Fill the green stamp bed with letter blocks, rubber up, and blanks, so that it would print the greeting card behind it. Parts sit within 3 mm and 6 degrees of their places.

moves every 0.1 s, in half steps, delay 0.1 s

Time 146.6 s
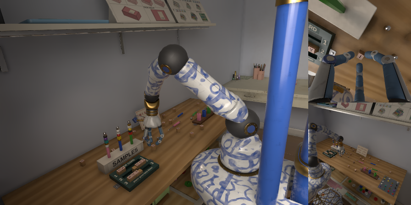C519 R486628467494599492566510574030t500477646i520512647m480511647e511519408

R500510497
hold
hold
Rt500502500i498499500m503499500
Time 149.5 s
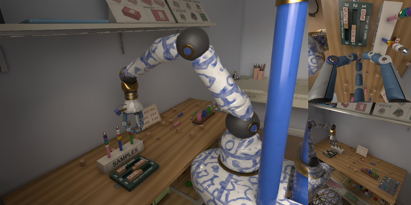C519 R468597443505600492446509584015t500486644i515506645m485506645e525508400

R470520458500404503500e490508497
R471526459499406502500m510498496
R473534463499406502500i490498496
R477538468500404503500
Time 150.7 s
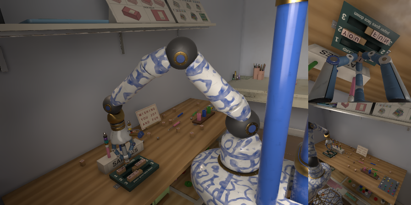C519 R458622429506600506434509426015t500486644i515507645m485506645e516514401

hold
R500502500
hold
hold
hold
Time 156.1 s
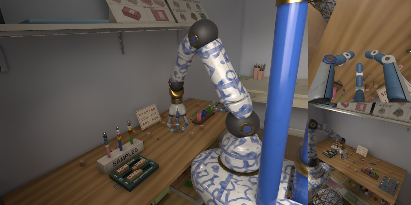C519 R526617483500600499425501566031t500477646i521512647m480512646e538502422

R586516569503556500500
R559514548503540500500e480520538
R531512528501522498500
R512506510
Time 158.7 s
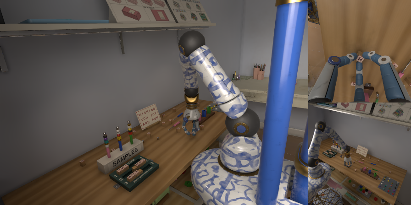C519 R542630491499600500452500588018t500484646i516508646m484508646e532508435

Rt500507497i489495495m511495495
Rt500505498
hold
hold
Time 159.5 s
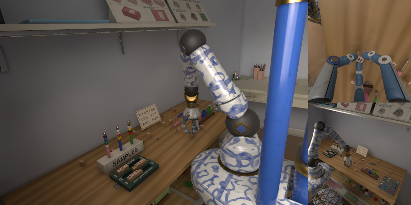C519 R541626490499600500449500586015t500486645i515507646m485507646e534506432

R446450459502458501500
R421458442502442501500e531470435
R406470429500434500500
R399482424500432500500
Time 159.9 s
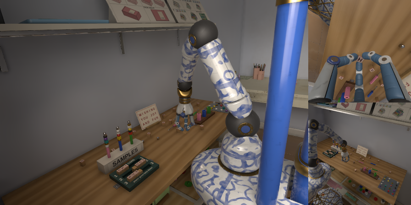C519 R526617480499600501421499562015t500486645i515507646m485507646e540500420

R398488423500430503500
R398490423500430503500
R396494422499430502500
R396496422499432502500
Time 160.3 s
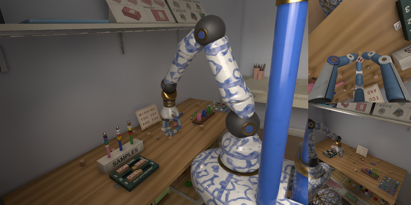C519 R504615464498600501401498516015t500486645i515507646m485507646e542499413

R398498423499432504500e474510479
R398500423499430504500
R398504423497430503500
R398506423497430503500
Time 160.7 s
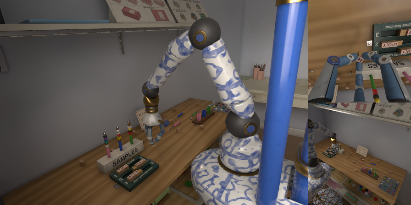C519 R483615448497600499406497466015t500486645i515507646m485507646e535502409

R398510426497432503500
R404516431497436503500
R426528448499450502500
R452538467499466502500e458528492
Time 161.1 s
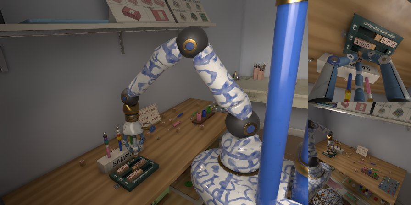C519 R464619434498600497430496429015t500486645i515507646m485507646e524508407

R477532487i489497495m511497495
R493522497
R500510503500500503500
hold
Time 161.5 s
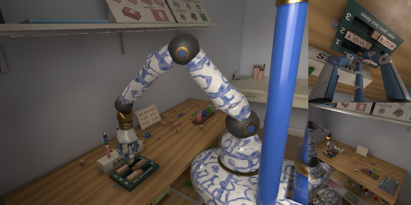C519 R461624432497600496435495424015t500486645i515507646m486507646e520511406

hold
hold
R500500500
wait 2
R500500500
R498502499498500499500
R495506496498502499500
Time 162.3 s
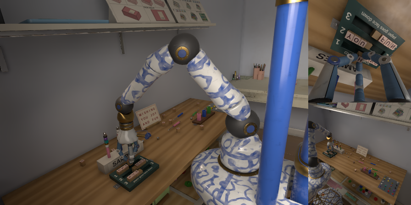C519 R461624432497600496435495424015t500486645i515507646m486507646e520511407

R495508493
R497508495501502498500t500503498
R500510497
R498512499m511498495
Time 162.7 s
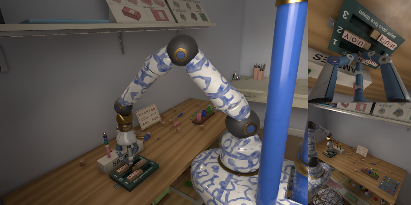C519 R460626431498600496434496425015t500486645i515507646m486507646e518512406

R500512500
R498510499
R498508499
R498506499m511497495
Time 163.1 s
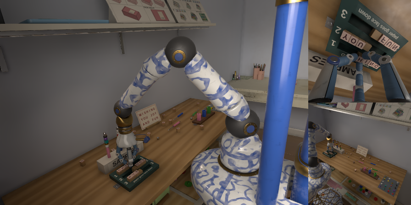C519 R459628431498600496434496425015t500486644i515507646m486507646e517513406

Rt500503499
hold
hold
Rt500502500i494499498m506499498
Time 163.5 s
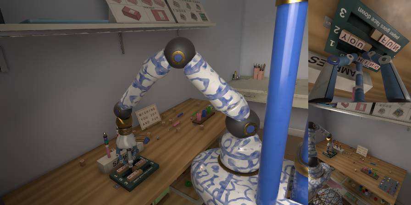C519 R459629431498600496434496425015t500486645i515507646m486507646e517513406

Rt500500499i499500500m501500500
Rt500499500i501500500m499500500
Rt500498500i501501500m499501500
Rt500498500i502501500m498501500
Rt500497500i502502500m498502500
Rt500497500i503502500m497502500
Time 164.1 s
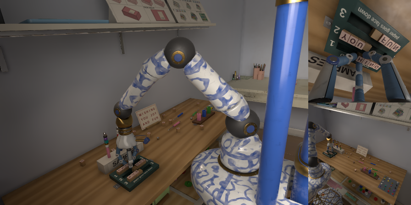C519 R459629431498600496434496425020t500484645i517508646m483508646e517513406

Rt500497500i502502500
hold
hold
R502496501i502501500
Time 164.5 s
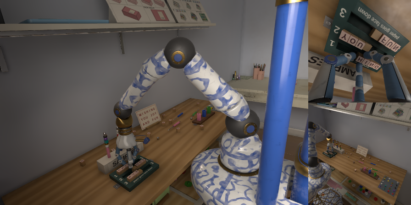C519 R459629431498600496434496425025t500481645i518510646m481510646e517513406

R502488501
R500468500500494500500
R499442502500486500500m500501500
R496416505498470499500t500498501m499501500
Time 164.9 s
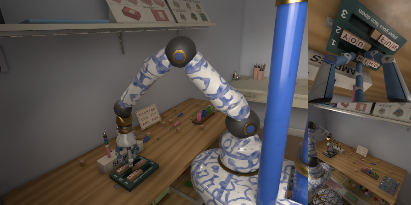C519 R459624431498600496436496423027t500480645i520511646m481510646e520511406

R492394509497450497500t500497501m499502500
R487384516497436497500t500497502i500501501e529480515
R480380525497430497500t500498501e515490517
R467388538498428496500e491506524
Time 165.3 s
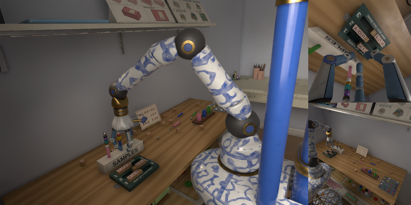C519 R458602433501600494468495405030t500477646i520511646m480511646e526506410

R456398552498428496500e468522533
R446426567498428496500e445542543
R433460580498428496500e425566552
R431506583500430497500
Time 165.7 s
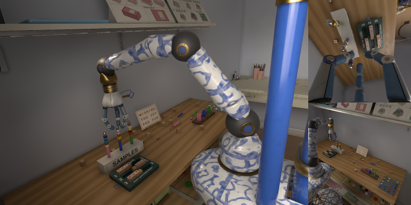C519 R448584445507600495518494402030t500477646i520512647m480512646e516514418

R436552577500434497500
R447586565501448498500
R459608551501468498500
R471618536502484501500
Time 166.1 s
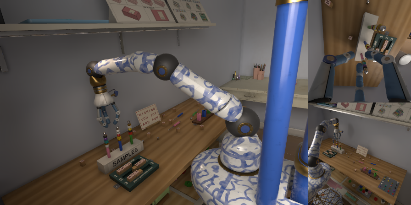C519 R436595460511599498556492418031t500477646i520512647m480512646e503532428

R481622523
R487606513
R495578506
R499544502
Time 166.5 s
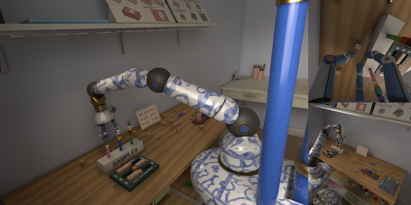C519 R433617464511599499560492420031t500477646i520512647m480512646e499540431

R500518500
hold
R500500500
hold
hold
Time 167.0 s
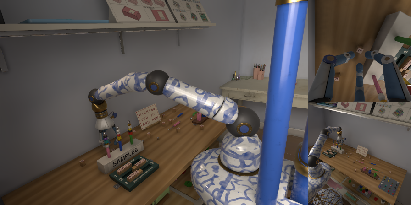C519 R433621464510599499560493420031t500477646i520512647m480512646e498541431

R500506503500502500500
R502516507
R502526510500504500500
R504530511500504500500
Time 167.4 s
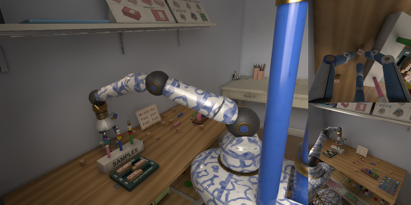C519 R433624465510599499558493419031t500477646i520512647m480512646e498542432

R505530507
R504526501
R503520500
R500514500
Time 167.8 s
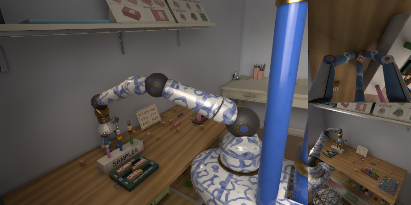C519 R434630466511599498558493419031t500477646i520512647m480512646e497544433

hold
R500502500
Rt500502500i497498500m502499500e498502493
Rt500508500i492496500m506496500
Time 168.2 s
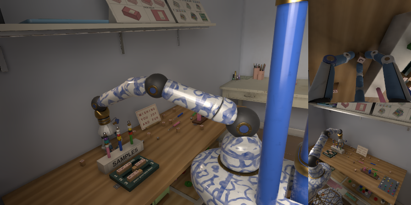C519 R434631466510599498558493419030t500477646i520511647m480512646e497544432

Rt500512500i490494500m510494500
Rt500507500i495497499m509495500
Rt500505500i500500499m499501500
Rt500501499i494498497m504499498
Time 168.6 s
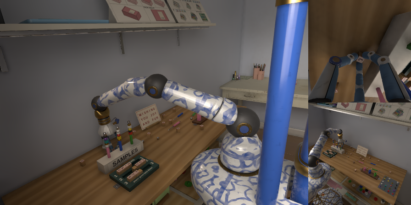C519 R434631466510599498558493419016t500487647i516508647m485508648e497545432

Rt500504497i489495495m508496495
Rt500506496i485492493m513493493
Rt500505497i489494495m511495494
Rt500504498i491497496m509497496
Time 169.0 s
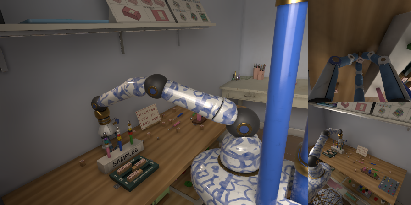C519 R434631466510599498558493419014t500488645i514506646m485507646e497545432

hold
hold
R500490500m509498496
R503480503
